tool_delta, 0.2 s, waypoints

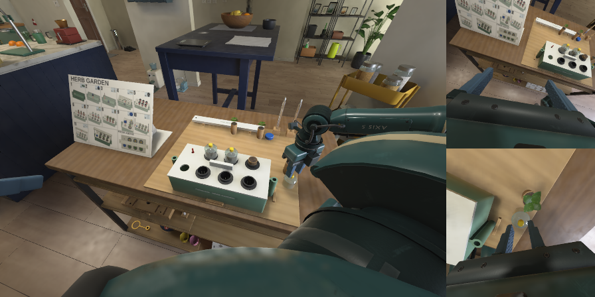R 241 449 358, 0 100 -1, 91 0 41, 30. L -352 213 159, 13 70 70, 99 -1 -17, 110. Base. Head -35 44. Camera 533, 0 69 72, 100 0 0

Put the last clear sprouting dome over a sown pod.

R500501513
